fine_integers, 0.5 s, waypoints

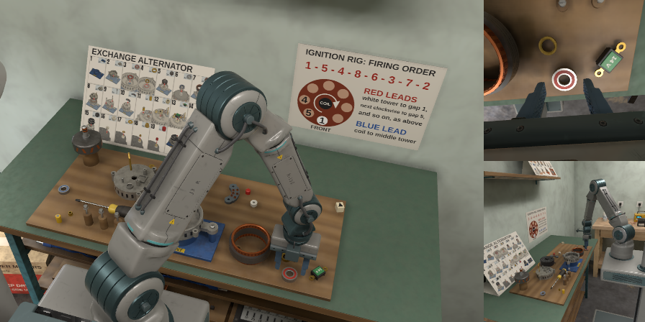R 365 -278 54, -1 0 -100, 0 -100 0, 54. Base. Camera -416 -314 1087, 73 17 -67, 26 -96 4
36464,-27800,5438,-31399,-2,135,5365,0,0,0

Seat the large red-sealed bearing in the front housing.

36578,-27787,3371,-31421,6,115,5365,1,1,-1
